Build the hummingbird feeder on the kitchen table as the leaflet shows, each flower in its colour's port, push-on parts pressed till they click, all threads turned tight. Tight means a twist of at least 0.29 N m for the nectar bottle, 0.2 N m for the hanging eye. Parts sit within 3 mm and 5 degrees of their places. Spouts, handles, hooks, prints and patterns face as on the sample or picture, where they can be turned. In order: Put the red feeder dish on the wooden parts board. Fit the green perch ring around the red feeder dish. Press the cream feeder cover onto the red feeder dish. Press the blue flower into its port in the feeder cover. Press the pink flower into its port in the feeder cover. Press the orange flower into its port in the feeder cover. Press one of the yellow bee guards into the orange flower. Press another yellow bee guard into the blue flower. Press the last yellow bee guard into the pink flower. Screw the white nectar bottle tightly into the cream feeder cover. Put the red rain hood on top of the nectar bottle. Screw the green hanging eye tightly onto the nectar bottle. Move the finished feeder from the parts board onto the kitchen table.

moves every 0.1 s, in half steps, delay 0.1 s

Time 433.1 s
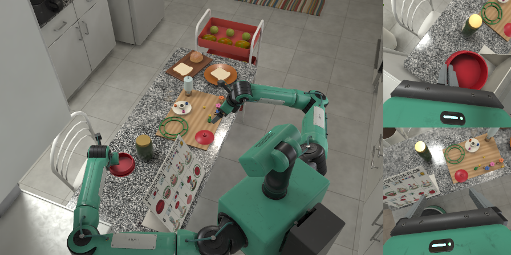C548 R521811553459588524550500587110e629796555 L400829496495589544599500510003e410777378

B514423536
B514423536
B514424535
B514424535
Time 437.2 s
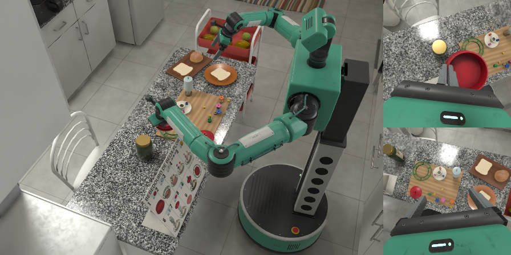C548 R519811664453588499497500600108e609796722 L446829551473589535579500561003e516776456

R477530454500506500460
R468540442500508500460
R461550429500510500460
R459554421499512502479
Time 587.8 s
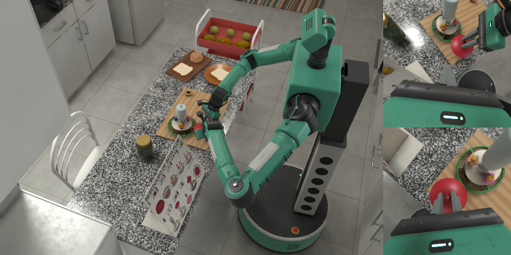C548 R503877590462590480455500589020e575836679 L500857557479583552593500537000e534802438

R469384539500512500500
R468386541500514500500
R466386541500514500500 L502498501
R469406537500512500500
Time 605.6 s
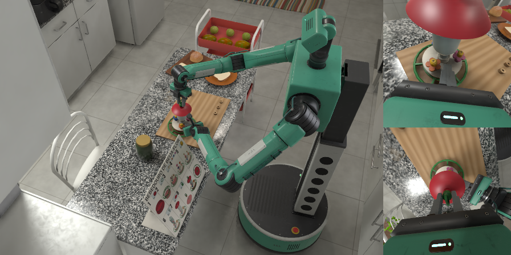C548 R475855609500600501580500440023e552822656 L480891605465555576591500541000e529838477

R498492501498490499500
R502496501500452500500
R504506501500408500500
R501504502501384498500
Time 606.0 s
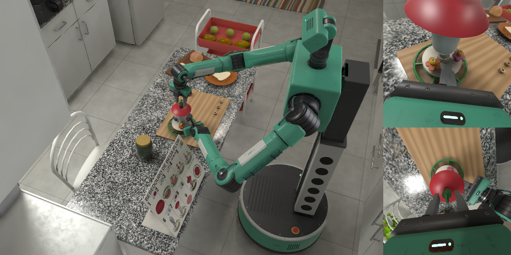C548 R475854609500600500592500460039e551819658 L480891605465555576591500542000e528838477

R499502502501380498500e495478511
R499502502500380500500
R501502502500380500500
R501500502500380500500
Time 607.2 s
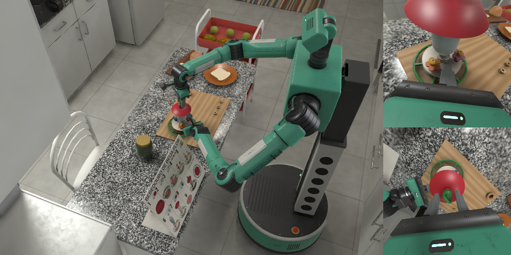C548 R475854609500600500438500578039e549805665 L480891605465555576591500542000e529838477

R499500502500380500500
R499500502501380498500
R499500502501380498500e498490499
R500498500500380500500
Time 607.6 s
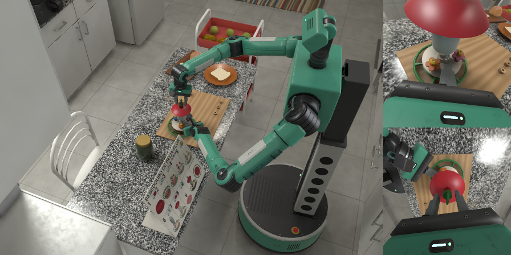C548 R474854609500600500400500502039e548801666 L480891605465555576591500542000e529838477

R502500501501380498500
R501500502501380498500
R499500502500380500500
R499500502500380500500
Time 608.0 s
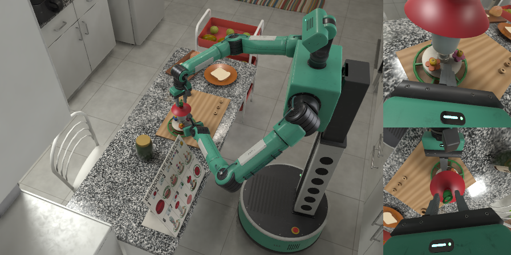C548 R475854609500600500435500424039e548798667 L480891605465555576591500542000e529838477

R500500500500380500500
R500500500501380498500
R500498500502388499500e497494495
R499500502502428501500
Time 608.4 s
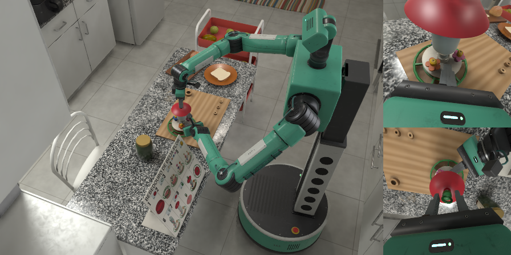C548 R474854609500600500517500401039e547796667 L480891605465555576591500542000e529838477

R502502501500472500500
R501500502
hold
hold
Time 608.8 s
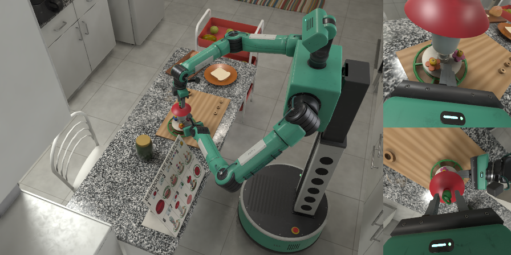C548 R475854609500600500538500407039e547796667 L480891605465555576591500542000e529838477

hold
R498502501
hold
hold
hold
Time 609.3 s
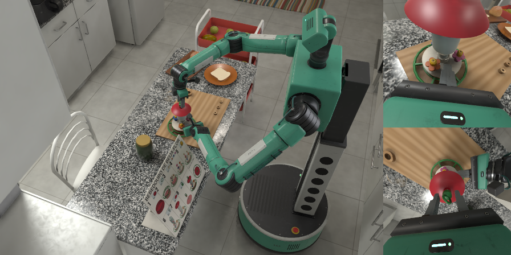C548 R474855609500600500538500407039e547796667 L480891605465555576591500542000e529838477

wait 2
R499500502500500500461
R499500502500508500500
R500500500500550500500
R500500500499594502500
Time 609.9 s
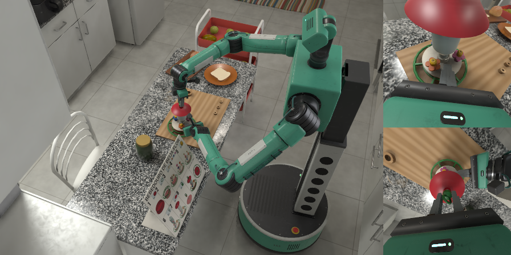C548 R474855609500600501524501403023e547796667 L480891605465555576591500542000e529838477

R500500500498616501500
R500500500498620501500
R500500500498620499500
R500500500498620501500
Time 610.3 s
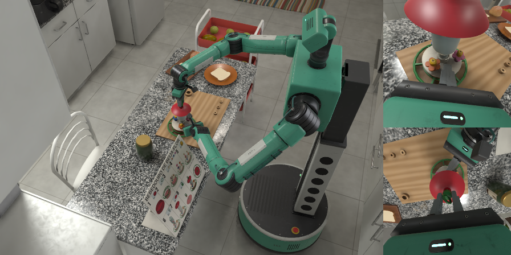C548 R474855609500600501442501419023e547798667 L480891605465555576591500542000e529838477

R500500500498620501500e504522495
R500500500498620501500
R502500501498620501500
R500500500499620502500
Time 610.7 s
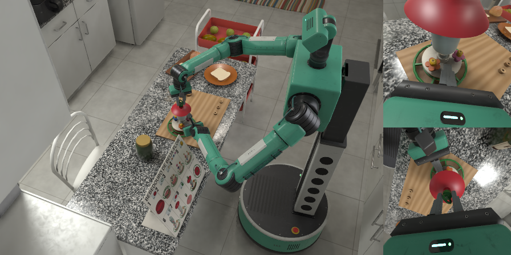C548 R474855609500600500400500493023e548802666 L480891605465555576591500542000e529838477

R500500500499620502500
R499500502498620501500
R500500500498620501500
R500500500499620502500e503524490
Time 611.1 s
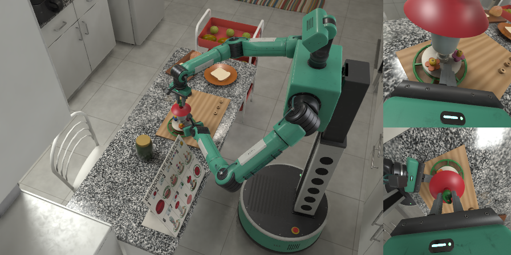C548 R474855609500600500431500572023e549805665 L480891605465555576591500542000e529838477

R502500501499620502500
R502500501498620501500
R499500502498622499500
R500500500498620499500
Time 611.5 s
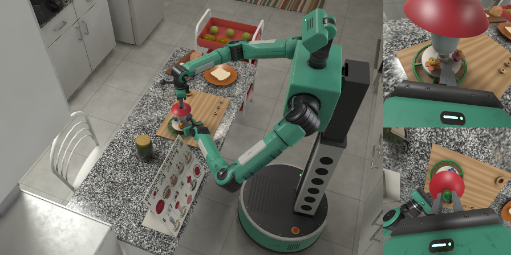C548 R474855609500600500501500600023e549808664 L480891605465555576591500542000e529838477

R500500500498620501500
R502500501498620501500
R501500502498620501500e506528485
R500500500498620501500
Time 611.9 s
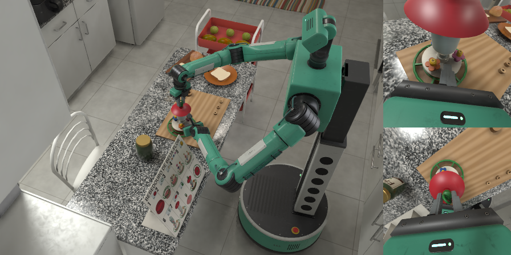C548 R474855609500600501584500554023e550814661 L480891605465555576591500542000e529838477

R500500500498620501500
R500500500499622502500
R501500502499620502500
R501500502499612502500
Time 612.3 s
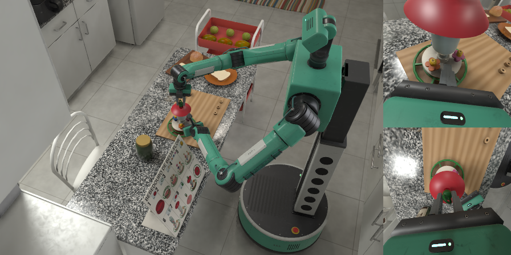C548 R474855609500600500595500469023e551819658 L480891605465555576591500542000e529838477

R499500502500572500500
R500500500500528500500
hold
R501500502
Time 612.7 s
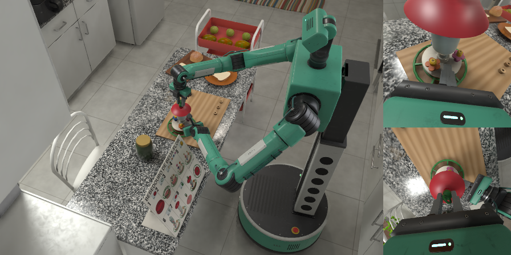C548 R474855609500600500580500440023e552821656 L480891605465555576591500542000e529838477

hold
R499500502500500500516
hold
hold
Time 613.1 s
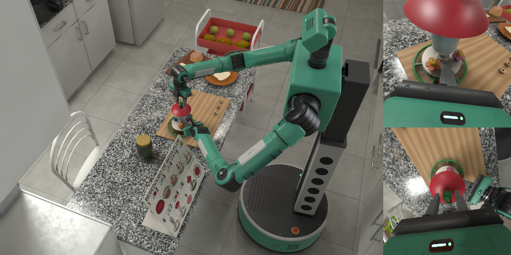C548 R474855609500600500580500440039e552821656 L480891605465555576591500542000e529838477

hold
R502500501500492500500
R502500501500452500500
R499500502500412500500e495484511
R499500502501392498500
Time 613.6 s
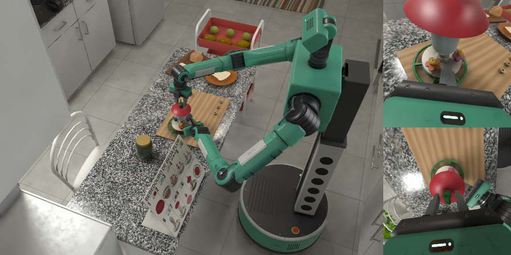C548 R474855609500600500595501469039e551819658 L480891605465555576591500542000e529838477

R500500500501388498500
R499498502500386500500
R501500502500386500500
R501500502501386498500e495480509
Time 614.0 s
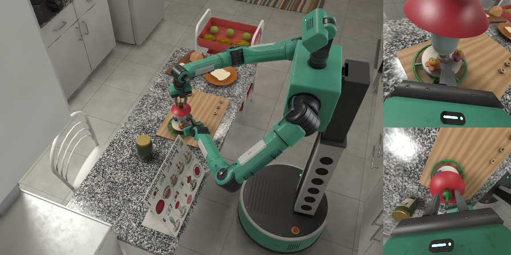C548 R474855609500600500592500540039e551815660 L480891605465555576591500542000e529838477

R500500500501386498500
R500500500500388500500
R499500502500388500500
R499500502501388498500
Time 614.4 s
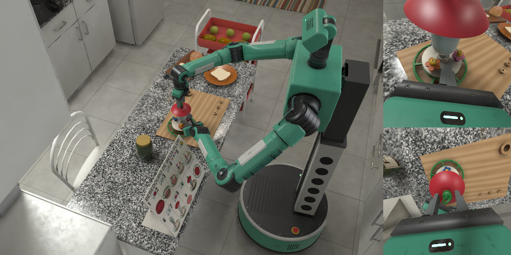C548 R474855609500600500522500598039e549809663 L480891605465555576591500542000e529838477

R501500502501386498500
R502500501500386500500e498488506
R499498502500388500500
R500500500501388498500
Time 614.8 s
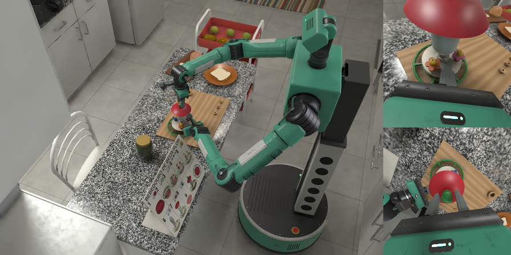C548 R474855609500600500443500582039e549806665 L480891605465555576591500542000e529838477

R500500500501386498500
R500500500500386500500
R501500502500388500500
R501500502501388498500e498494499
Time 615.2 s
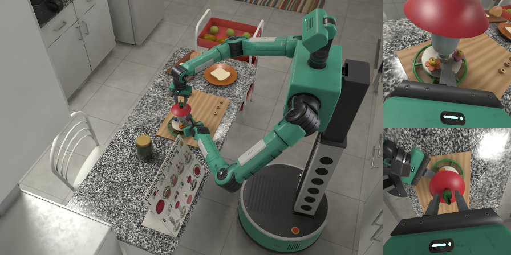C548 R474855609500600500401500513039e548802666 L480891605465555576591500542000e529838477

R499498502501386498500
R500500500501386498500
R499500502500394500500
R499500502500434500500
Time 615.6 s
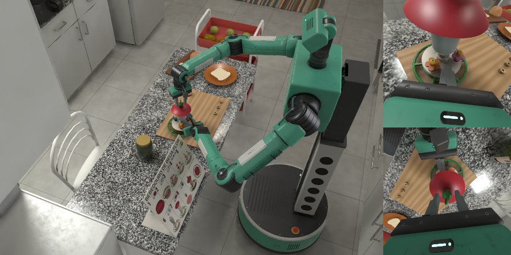C548 R474855609500600500423500437039e548799667 L480891605465555576591500542000e529838477

R499500502500476500500
hold
hold
hold
hold
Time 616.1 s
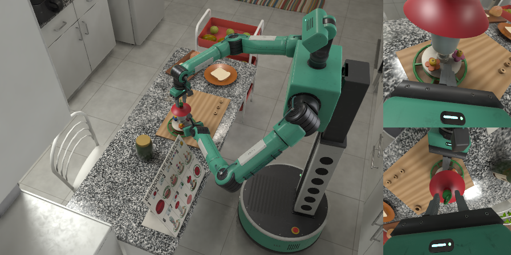C548 R474855609500600500430500429039e548799667 L480891605465555576591500542000e529838477

R501500502500500500461
R501500502500508500500
R500500500498546499500
R500500500498588499500
R500500500500608500500
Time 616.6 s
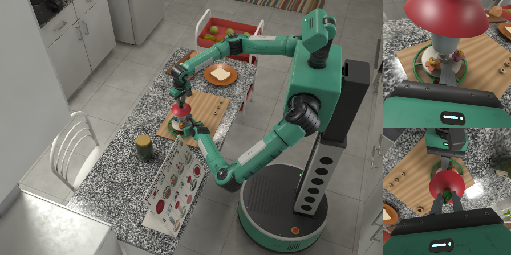C548 R474855609500600500416500446023e548800666 L480891605465555576591500542000e529838477

R501500502499614502500
R502500501499614502500
R500500500498614499500e502518492
R500500500498614499500
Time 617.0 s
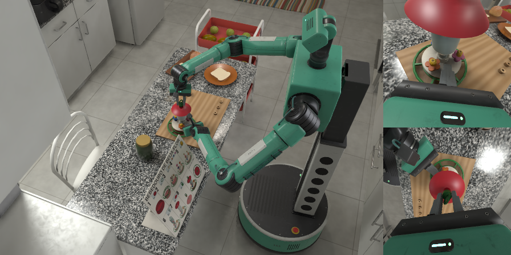C548 R474855609500600500401500516023e548802666 L480891605465555576591500541000e529838477

R502500501498614501500
R502500501500612500500
R502500501498612499500e501522488
R502500501498614499500
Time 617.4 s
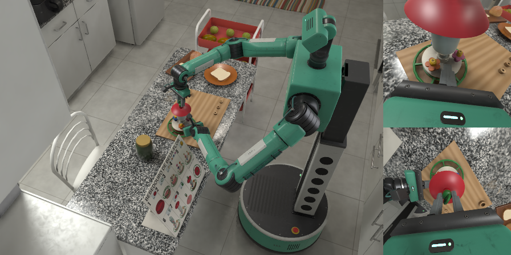C548 R474855609500600501454499589023e549806665 L480891605465555576591500542000e529838477

R500500500498614499500
R500500500498614499500
R502500501498614501500
R502500501498614501500
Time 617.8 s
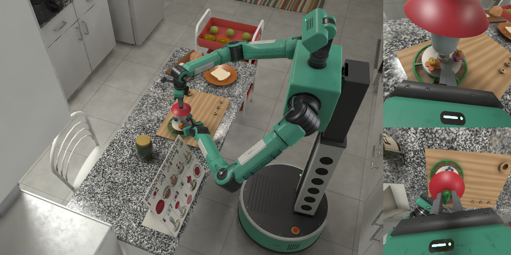C548 R474855609500600501535499594023e550810663 L480891605465555576591500542000e529838477

R500500500498612501500e504526485
R500500500498612501500
R500500500498614501500
R500500500498614501500
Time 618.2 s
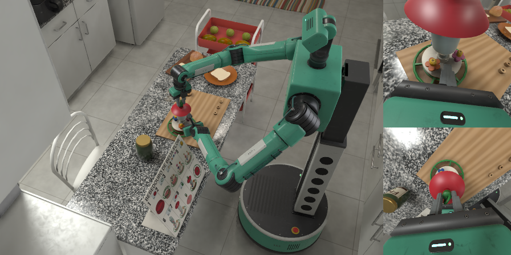C548 R474855609500600501588499547023e550814661 L480891605465555576591500542000e529838477

R501500502498614501500
R501500502498614501500
R500500500499606502500e506526479
R500500500499566502500
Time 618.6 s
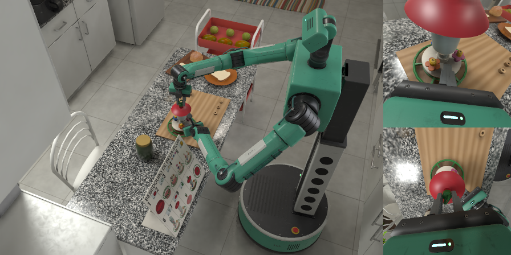C548 R474855609500600500594500466023e551819658 L480891605465555576591500542000e529838477

R501500502500526500500
hold
R499500502500500500500
R499500502500500500516
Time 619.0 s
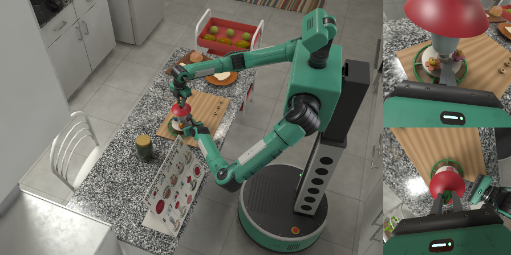C548 R474855609500600500580500439023e552821656 L480891605465555576591500542000e529838477

hold
hold
hold
R502500501500490500500
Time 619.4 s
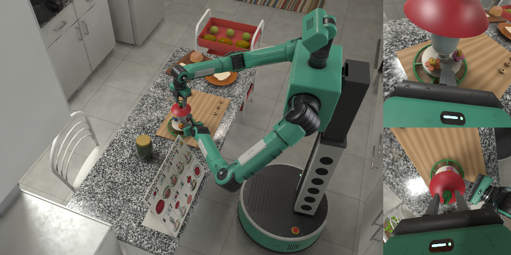C548 R474855609500600500580500439039e552821656 L480891605465555576591500542000e529838477

R502500501500450500500
R499500502500406500500
R499498502500384500500
R500500500500380500500
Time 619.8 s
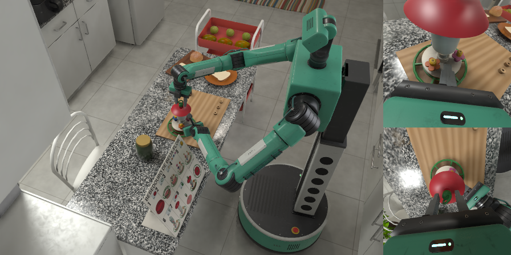C548 R474855609500600500596500471039e551819658 L480891605465555576591500542000e529838477

R502500501501380498500
R501500502501380498500e495482509
R499498502500380500500
R500500500500380500500
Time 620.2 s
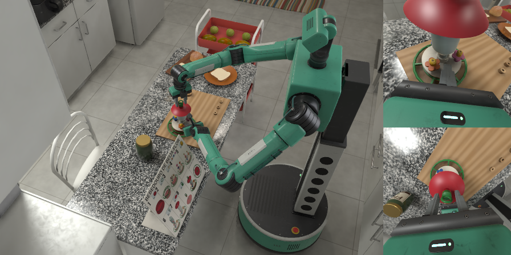C548 R474855609500600500577500564039e550813662 L480891605465555576591500542000e529838477

R500498500500380500500
R501500502501380498500
R499500502500380500500
R499500502500380500500
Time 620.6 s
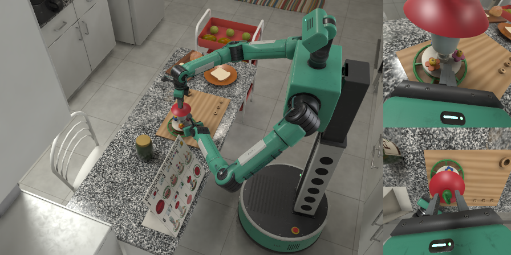C548 R474855609500600500500500600039e549807664 L480891605465555576591500542000e529838477

R500500500500380500500
R500500500501380498500e496488499
R499500502501380498500
R500500500500380500500
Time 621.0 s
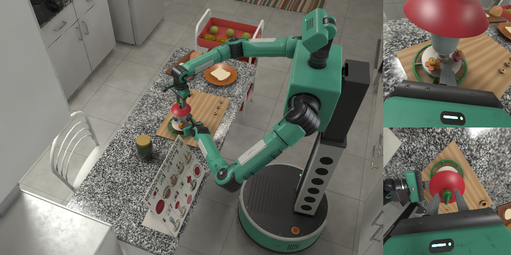C548 R474855609500600500423500563039e548804665 L480891605465555576591500542000e529838477

R501500502500380500500
R501500502500380500500
R499498502501380498500
R500500500501380498500
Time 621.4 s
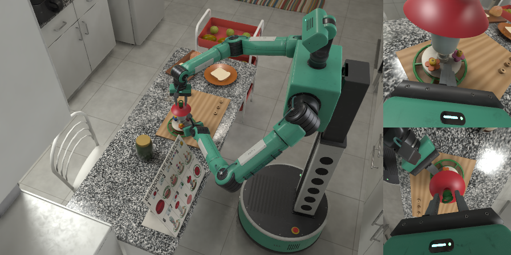C548 R474855609500600500402500480039e548800666 L480891605465555576591500542000e529838477

R500500500500380500500
R499500502500380500500e498494499
R501500502501380498500
R502500501501378498500
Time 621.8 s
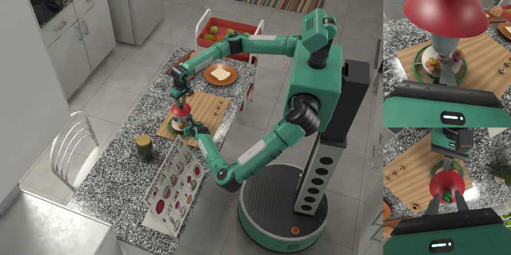C548 R474855609500600500453500412039e548798667 L480891605465555576591500542000e529838477

R499500502500380500500
R499500502500388500500
R499500502500428500500
R500498500500472500500
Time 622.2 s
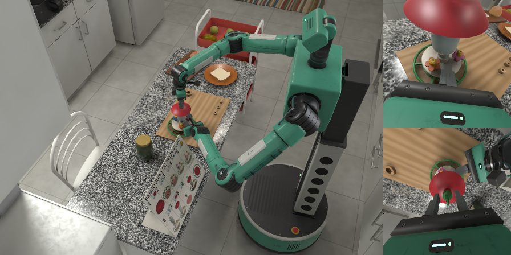C548 R474855609500600500533500405039e547795667 L480891605465555576591500542000e529838477

hold
hold
hold
hold
R501502502500502500461
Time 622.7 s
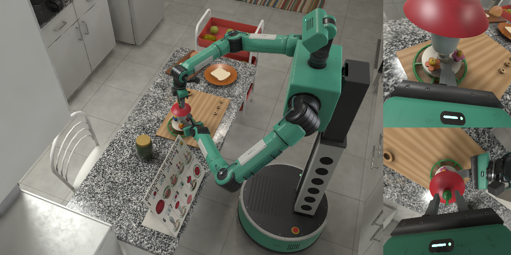C548 R474855609500600500538500407039e547795667 L480891605465555576591500542000e529838477

R501502502500510500500
R500500500500550500500
R500500500500592500500
R500500500500614500500
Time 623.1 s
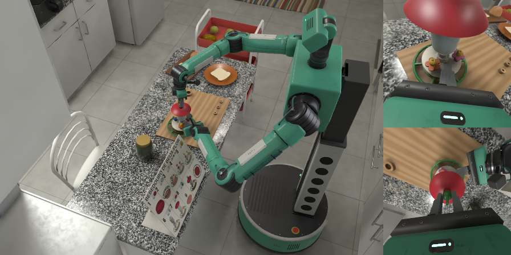C548 R474855609500600500504500400023e547796667 L480891605465555576591500542000e529838477

R499500502498620499500e503518497
R501500502498622501500
R501500502499620502500
R500500500500620500500
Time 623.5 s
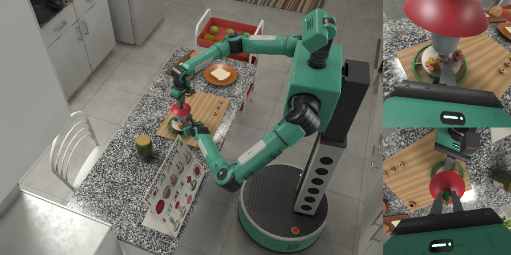C548 R474855609500600500425500434023e548799667 L480891605465555576591500542000e529838477

R499500502498620499500
R501500502498620501500
R501500502498620501500e504522495
R502500501498620499500
